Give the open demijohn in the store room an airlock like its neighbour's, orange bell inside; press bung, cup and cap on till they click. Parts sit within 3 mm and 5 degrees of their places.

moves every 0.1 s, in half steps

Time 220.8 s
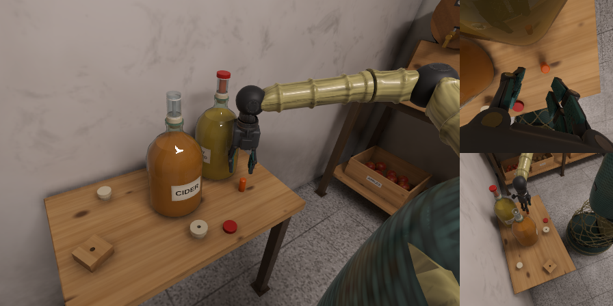C535 R525632422500600500600500500052e642548417

R518548511
R510530507
R503516503
R500506500
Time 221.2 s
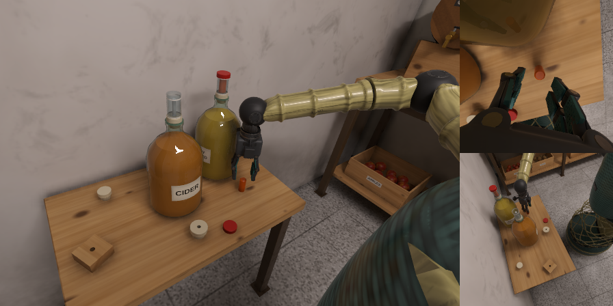C535 R528640424500600500600500500052e644552417

hold
R500500500
hold
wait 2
R503518497
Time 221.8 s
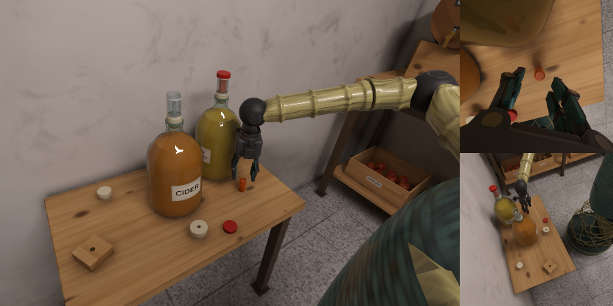C535 R528640424500600500600500500052e644552417

R505536496e505522502
R505536497e499526503
R504522498
R502510499
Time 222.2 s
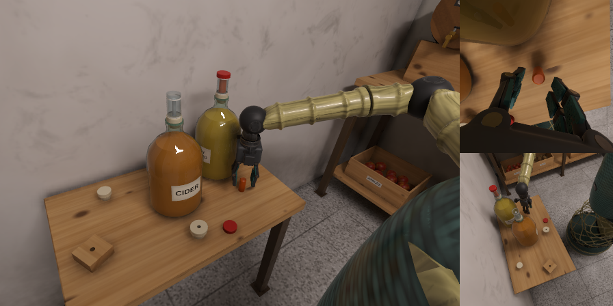C535 R529647423500600500600500500052e644556418

R500504500
hold
R499500498
hold
hold
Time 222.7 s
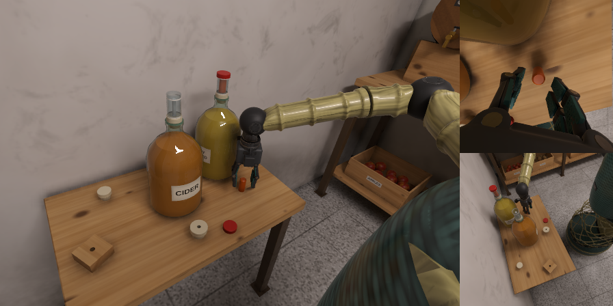C535 R529647423500600500600500500052e644556418

R500500500500500500468
hold
hold
hold
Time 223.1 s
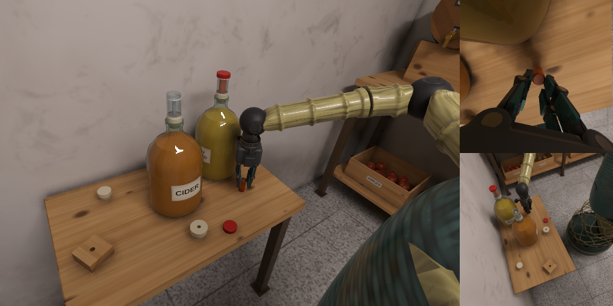C535 R529647423500600500600500500023e644556418

R500496500
R500484500
R497466499500500500496
R487444495
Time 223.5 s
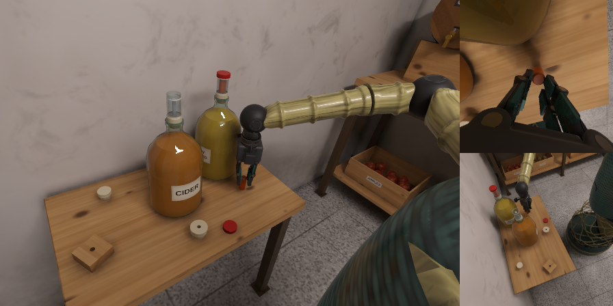C535 R529644423500600500600500500023e644554418

R476424491
R463408486
R455402483e463454497
R450400482e461454496
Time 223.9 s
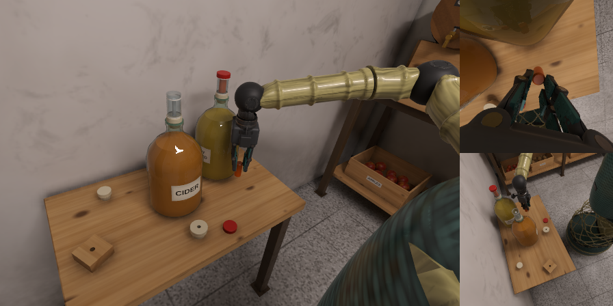C535 R521625420500600500600500500023e639545417

R451400481e460452494
R451398479e459450493
R452398478
R454398477
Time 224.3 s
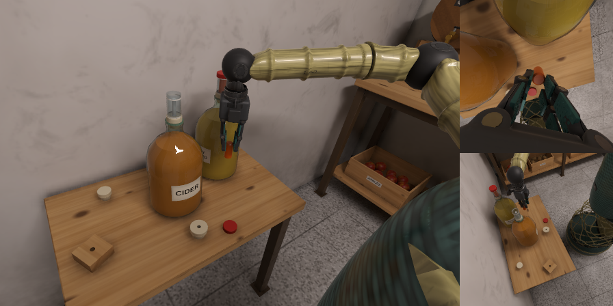C535 R511603416500600500600500500023e630534415

R457398478
R459396477
R461396478
R462396480
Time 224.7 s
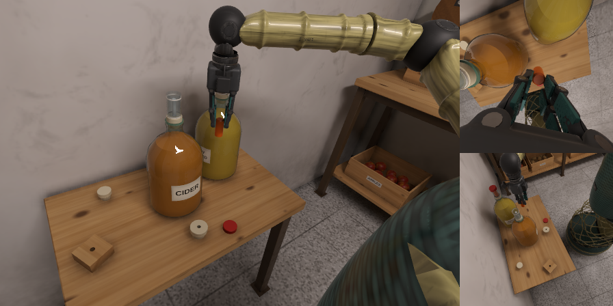C535 R502580411500600500600500500023e622522411

R464394479
R463394477
R459398479e454458477
R447404481
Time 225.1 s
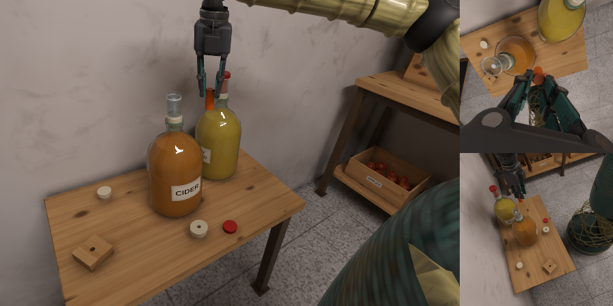C535 R494557407500600500600500500023e613511406

R435418484
R422450490
R419482496
R434506500
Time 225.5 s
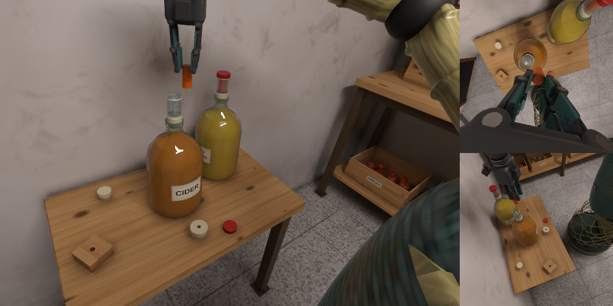C535 R478545405500600499600500500023e596506401

R456516500
R478516501
R494510501
R500506500
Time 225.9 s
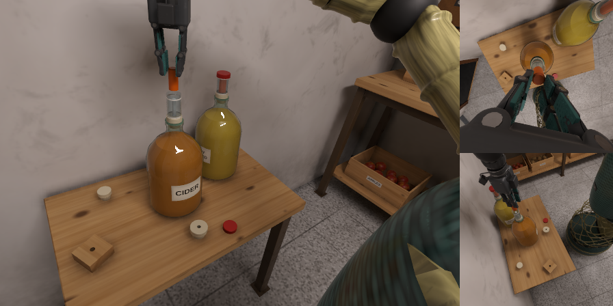C535 R472548405500600500600500500023e590507400

hold
hold
hold
R499508503
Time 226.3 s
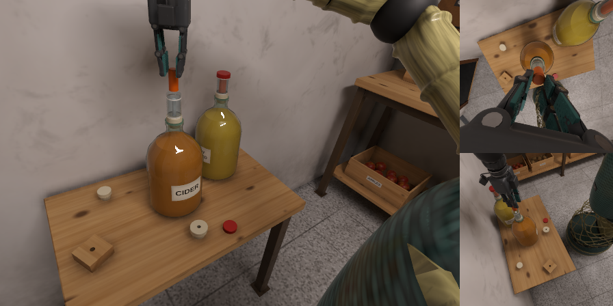C535 R472548405500600500600500500023e591507400

R500518504
R499528503
R500534500
R500542500
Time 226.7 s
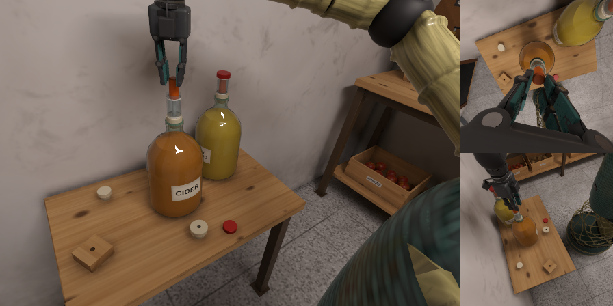C535 R472554405500600500600500500023e591510402

R500548500
R500538500
R499524498
R499512498
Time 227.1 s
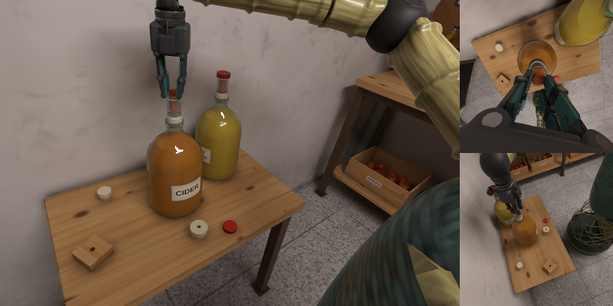C535 R472562405500600500600500500023e591513403

hold
hold
R499502498
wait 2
R499502498500500500510
R499502498500500500505
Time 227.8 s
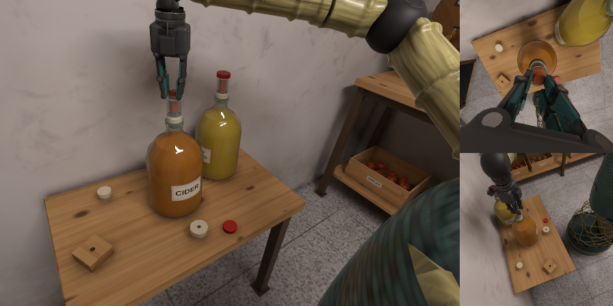C535 R472562405500600500600500500024e592513404

hold
hold
hold
hold
R504494480499500498540
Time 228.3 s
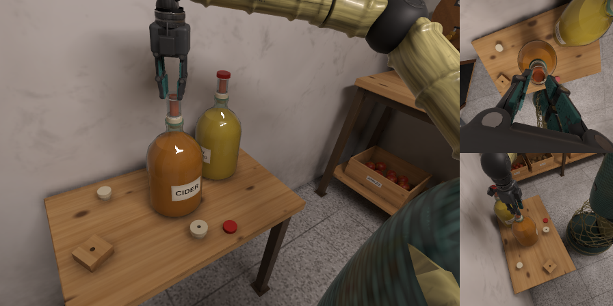C535 R472562405500600500600500500028e592513404

R510490460
R518498439500502500500
R526516428500504500500
R537546437500508500500
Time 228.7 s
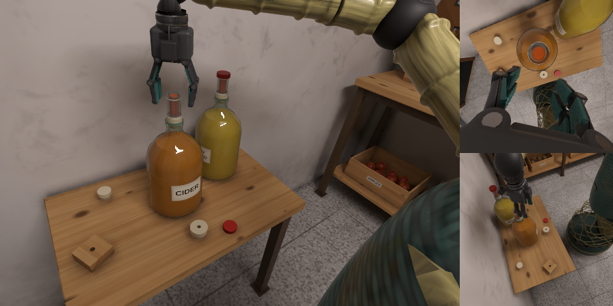C535 R475563393500600500600500499068e595511403

R546574452500510500500
R555590472498512501500
R559590488498514501500
R562592496500516500500
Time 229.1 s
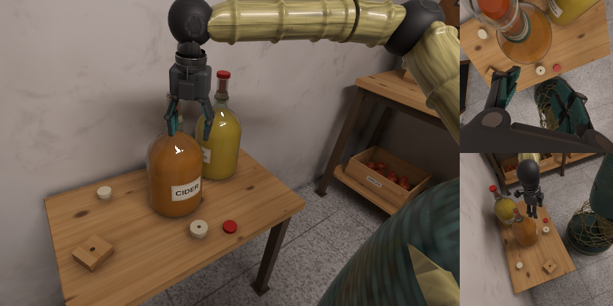C535 R487581386500600501599500490068e605515407

R562590496499516498500
R561590498497514499500
R561592498498516501500
R558594497500516500500
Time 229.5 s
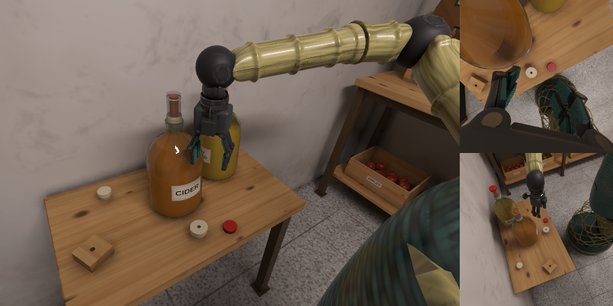C535 R500601385500600500597500478068e616522412

R555594494500514500500
R548596495500514500500e532546516
R544598495500514500500e523552516
R538602496500512500500
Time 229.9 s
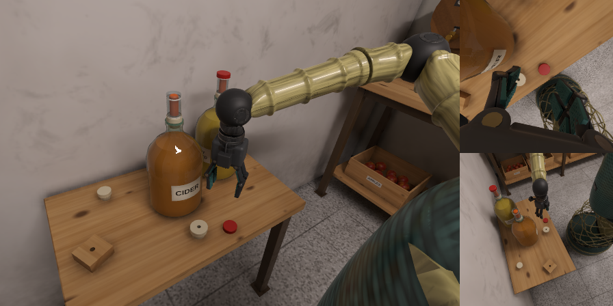C535 R511622384500600500595500467068e623532415

R531604495500510500500
R522596494
R512584497500504500500
R506564499
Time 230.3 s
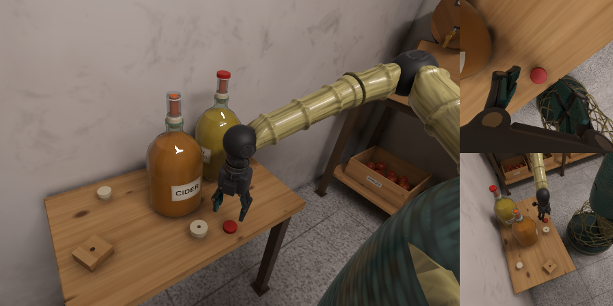C535 R516643383500600500593500462068e623542417

R503546501
R500526500
R499512498
hold
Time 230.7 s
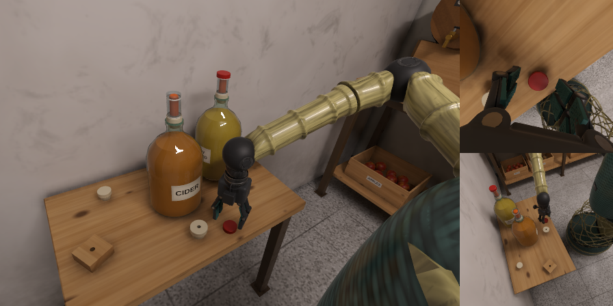C535 R517650383500600500592500462068e622546418

R500500500
hold
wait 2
R503520497e499518503
R506538493e493528503
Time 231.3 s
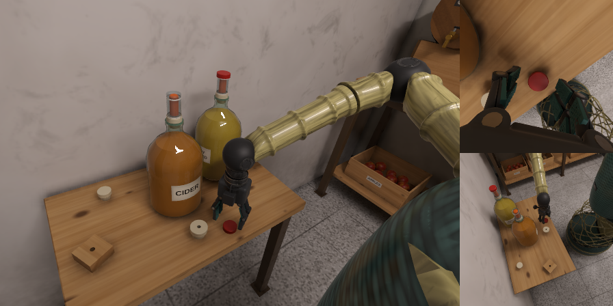C535 R517652383500600500593500462068e622547418

R505538496e490524502
R501522497e496514502
R501510497e496508500
Re497502499
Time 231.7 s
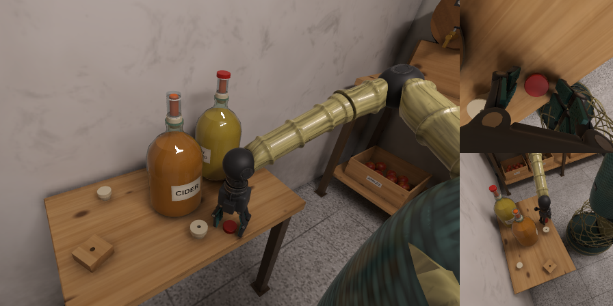C535 R518658382500600500593500462068e621551419

R500502500
hold
hold
R500500500502500499460
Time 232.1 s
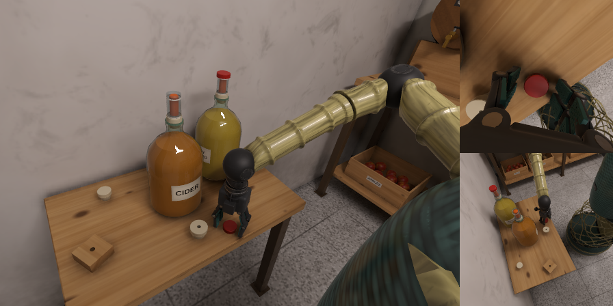C535 R518658382500600500593500462068e621551419

R500500500502500499460
R500498500500500500460
R500498500500500500460
R500498500500500500490
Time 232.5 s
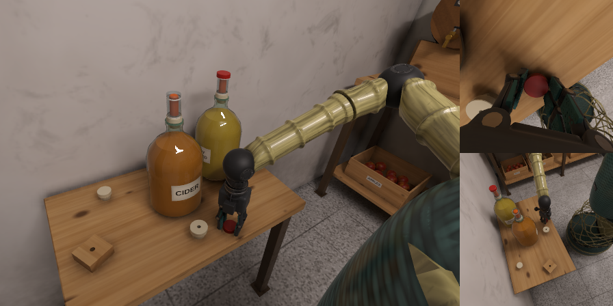C535 R518658382500600500593500462043e621550419

R500486500500500500490
R498468501500500500490
R493446503
R486428504e506466495
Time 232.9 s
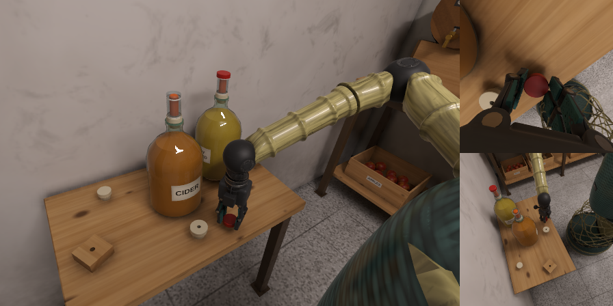C535 R517649383499600501593501462043e622546418

R478414510
R473406517
R469402519
R468404517
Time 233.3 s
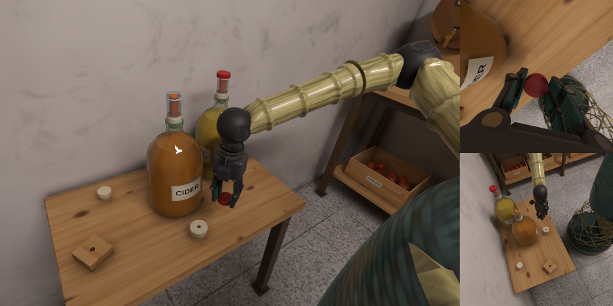C535 R511629386500600500593500462043e622536416

R469402519
R471402518
R473402517e494464487
R473402519e492468488
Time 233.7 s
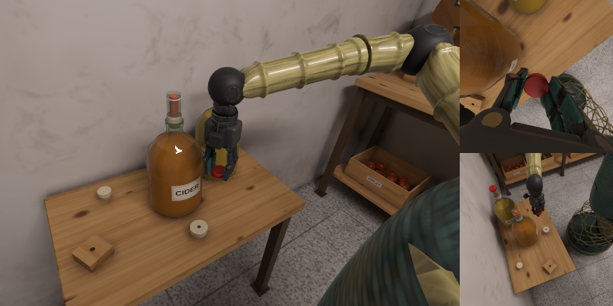C535 R505610390500600501593501462043e620526413

R475402518e493460485
R477400517
R477400517499500498500
R477400517
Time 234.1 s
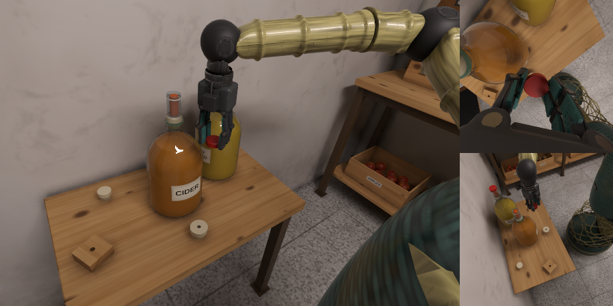C535 R499585395500600500593500462043e618517410

R477402517
R475400518
R472404520
R463412524
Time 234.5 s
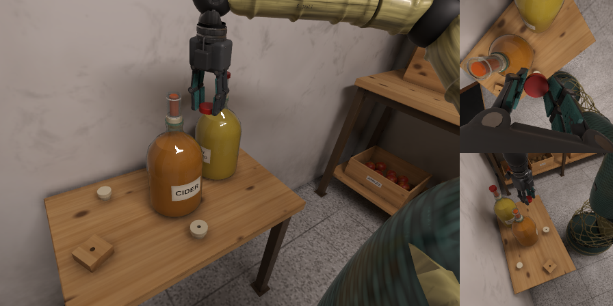C535 R494564399500600500593500462043e614508405

R444428532500500500500
R428450535
R421482534
R426506530
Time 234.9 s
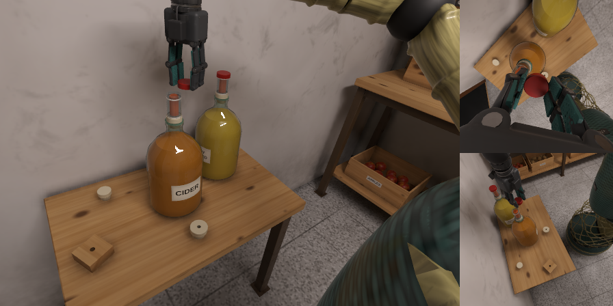C535 R479555406501600499593499462043e600506402

R445518523
R463520515
R482516508
R495510503
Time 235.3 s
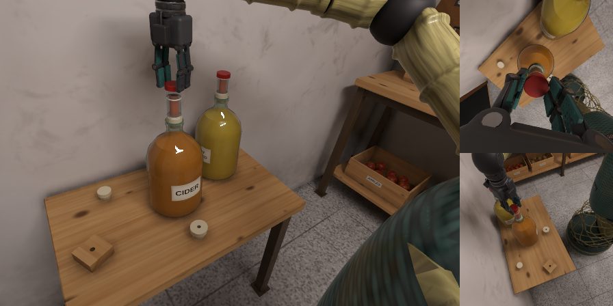C535 R472558409501600500593499462043e591508401

R500506500
hold
hold
hold
R499506498
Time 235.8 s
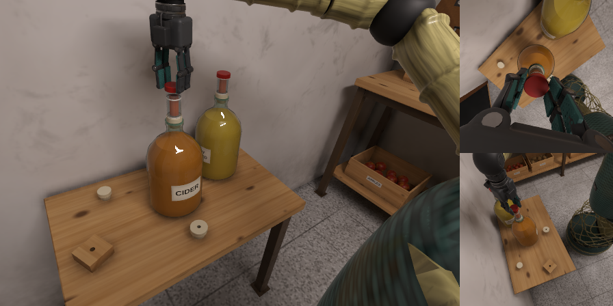C535 R472559409500600500593500462043e591509401

R501514497
R501518497
R500518500
R500516500
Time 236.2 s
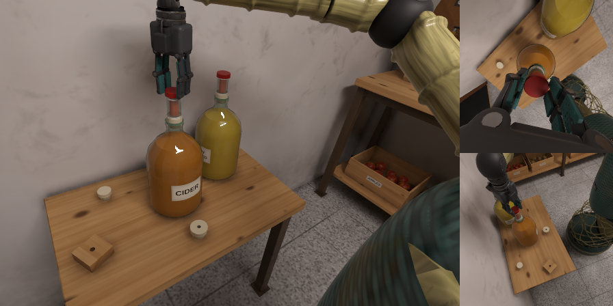C535 R472563409500600500593500462043e591510402

R500514500
R500512500
R500518500
R500520500
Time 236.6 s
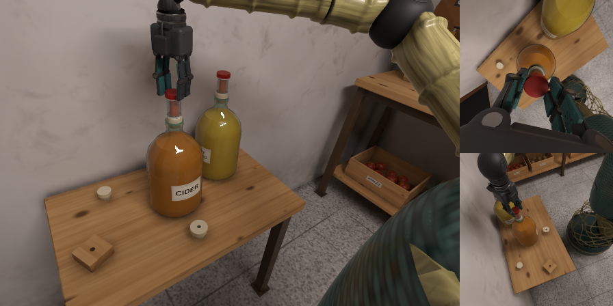C535 R472564409500600501592500462043e591511402

R500522500
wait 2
R500514500
R500506500
R500502500
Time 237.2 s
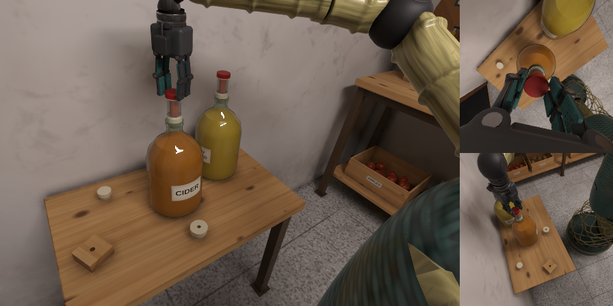C535 R472564409500600500593500462043e592511402

R499498498
hold
hold
R500496500498500501529
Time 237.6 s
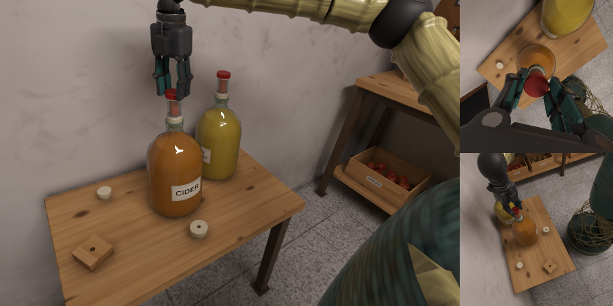C535 R472564409500600500593500462043e591510402

hold
hold
hold
hold
hold
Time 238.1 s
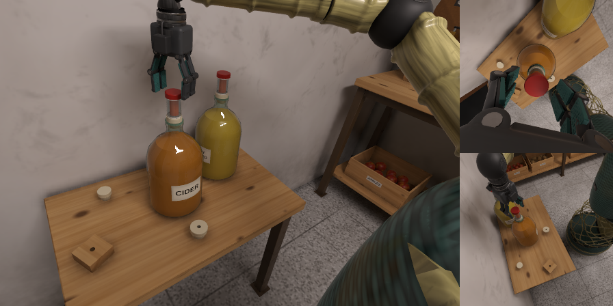C535 R472563409500600500593500462072e592511402

R499490498
R499472498
R502448499
R502428499
